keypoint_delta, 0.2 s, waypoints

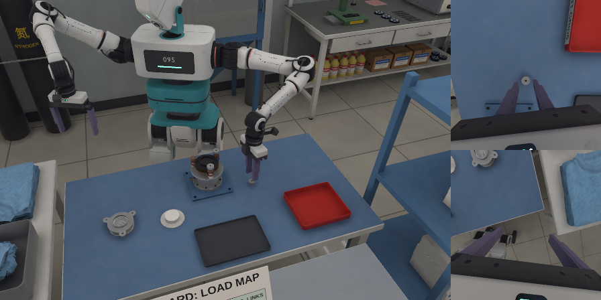R -577 842 1149, 0 100 0, -99 0 12, 128. L 107 1014 1081, 0 100 -1, 45 -1 -89, 39. Base. Camera 1068, 0 63 77, 100 0 0

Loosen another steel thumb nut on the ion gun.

R500500500 L495455497473500495527499508 B500500500
